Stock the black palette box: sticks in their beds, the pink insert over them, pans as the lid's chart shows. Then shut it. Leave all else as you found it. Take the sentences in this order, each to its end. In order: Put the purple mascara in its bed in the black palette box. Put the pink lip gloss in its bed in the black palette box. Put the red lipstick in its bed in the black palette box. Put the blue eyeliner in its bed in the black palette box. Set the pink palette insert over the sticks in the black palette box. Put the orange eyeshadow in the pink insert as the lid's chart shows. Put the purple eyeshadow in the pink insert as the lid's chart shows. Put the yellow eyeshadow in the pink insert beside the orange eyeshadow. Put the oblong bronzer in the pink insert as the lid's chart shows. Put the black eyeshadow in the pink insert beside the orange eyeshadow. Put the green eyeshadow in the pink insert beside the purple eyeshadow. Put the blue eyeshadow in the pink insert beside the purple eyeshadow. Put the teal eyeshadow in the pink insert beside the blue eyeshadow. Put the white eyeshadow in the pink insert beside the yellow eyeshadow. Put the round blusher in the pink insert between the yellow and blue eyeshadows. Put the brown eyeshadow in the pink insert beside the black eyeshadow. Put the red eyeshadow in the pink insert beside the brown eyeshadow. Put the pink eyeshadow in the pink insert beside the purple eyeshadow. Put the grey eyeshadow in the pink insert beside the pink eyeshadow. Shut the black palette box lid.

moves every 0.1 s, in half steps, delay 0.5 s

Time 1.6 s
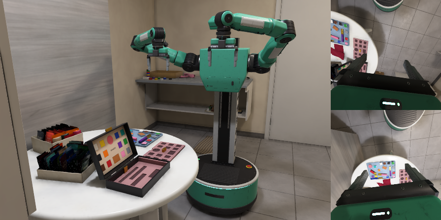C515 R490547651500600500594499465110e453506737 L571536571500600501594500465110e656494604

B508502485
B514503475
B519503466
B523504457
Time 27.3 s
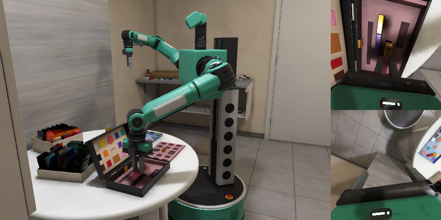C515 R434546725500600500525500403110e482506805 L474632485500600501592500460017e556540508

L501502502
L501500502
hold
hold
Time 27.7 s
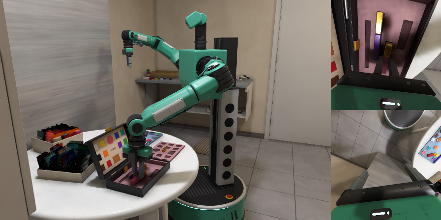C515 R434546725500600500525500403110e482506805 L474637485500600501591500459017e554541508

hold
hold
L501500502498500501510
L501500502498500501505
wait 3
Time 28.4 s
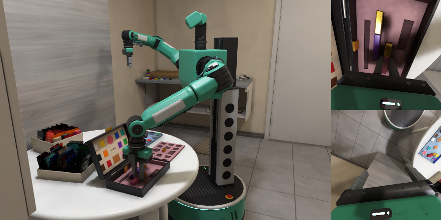C515 R434546725500600500525500403110e482506805 L474638485500600501591500459017e554542508

hold
L503488501
L503478501
L502468503
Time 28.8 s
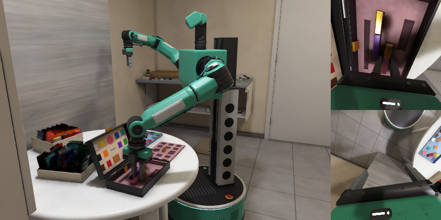C515 R434546725500600500525500403110e482506805 L474638485500600500591500459022e554542508

L503462512
L512466535
L520474561500498500510
L526480584500494500500
L526480598500490500500e532494500
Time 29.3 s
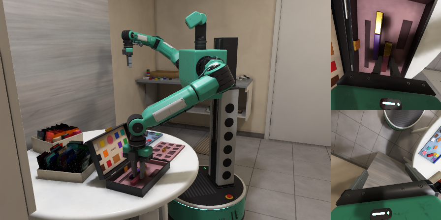C515 R434546725500600500525500403110e482506805 L474635485500600500591500459022e555541508

L523482608502486499500e522492500
L517486610502482499500
L511490611500480500500
L505490610500480500500
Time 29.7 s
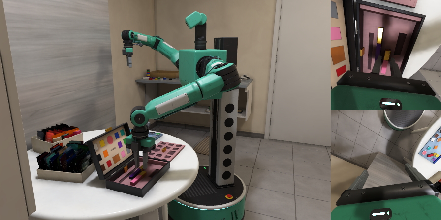C515 R434546725500600500525500403110e482506805 L477629494500600500592500460032e561540507

L501490611502480499500
L495492610502480499500e455488502
L488492610501480502500e438486506
L481492607501480502500e426484509
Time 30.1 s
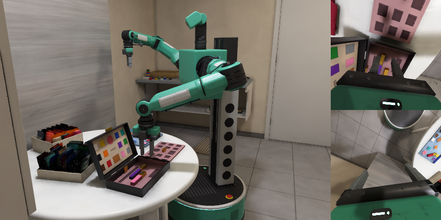C515 R434546725500600500525500403110e482506805 L480626517500600500596500471032e567539507

L477494605502480499500
L471496607502480499500
L465498604500480500500
L458496601501480502500e396488532
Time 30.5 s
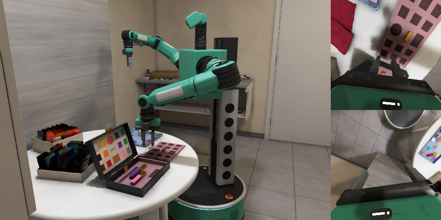C515 R434546725500600500525500403110e482506805 L480624541500600500599500486032e561538507

L454498599501480502500
L448498598501480502500
L445500593502480499500
L439498588501480502500e402500562
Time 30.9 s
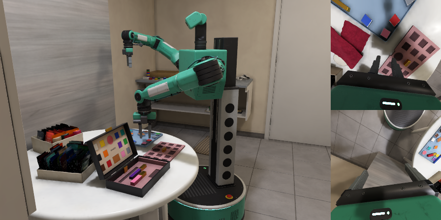C515 R434546725500600500525500403110e482506805 L474624564501600500600499501032e544535510

L436500587501480502500e407502566
L433500582501480502500e415508567
L430502579501484502500e420508571
L427502574501488502500
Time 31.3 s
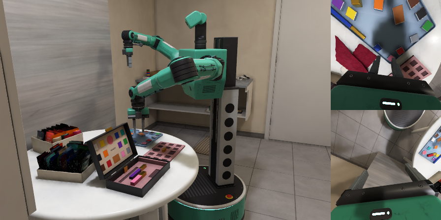C515 R434547725500600500525500403110e482505805 L463623586500600500599500516032e521534519

L434500562
L447502546500496500500
L463500530
L478500517
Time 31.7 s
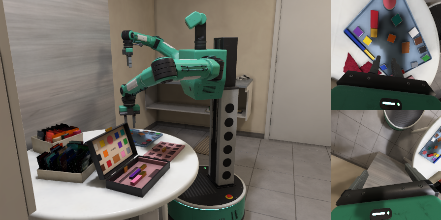C515 R434547725500600500525500403110e482506805 L448624604500600500595500531032e500534533

L488498508
L495498503
hold
hold
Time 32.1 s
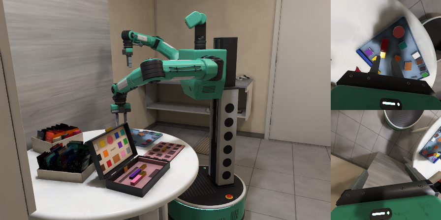C515 R434547725500600500525500403110e482506805 L434625617501600500593499536032e487536547

hold
hold
hold
hold
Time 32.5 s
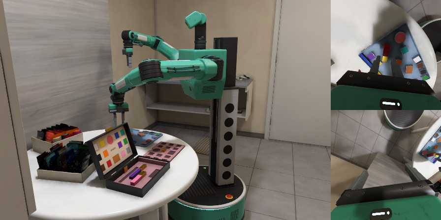C515 R434546725500600500525500403110e482506805 L431625619501600500593499536032e485537550

hold
L502500496
hold
L503500498
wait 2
L502518499
L503536501
L503542501501502502500
L502536499
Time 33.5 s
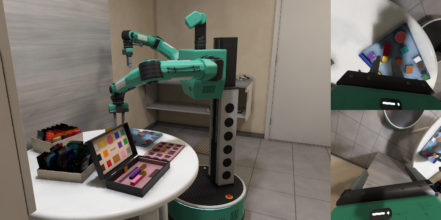C515 R434547725500600500525500403110e482506805 L431625619501600500593500535032e485537550

L503530498
L502522499
L502514499
L502506499
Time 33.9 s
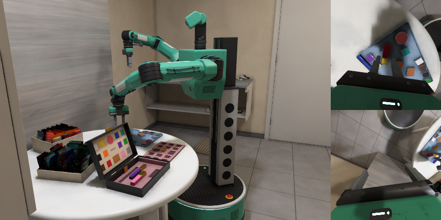C515 R434547725500600500525500403110e482506805 L431630619500600500594500535032e484540551

hold
hold
L502498499500500500496
hold
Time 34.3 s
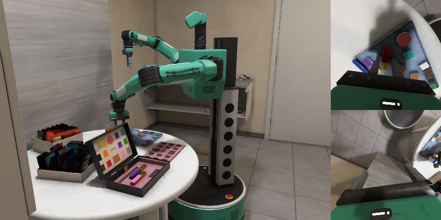C515 R434547725500600500525500403110e482506805 L431637619500600500594500535032e484544551

L502498499500500500496
hold
L502498499500500500496
hold
L503498501500500500496
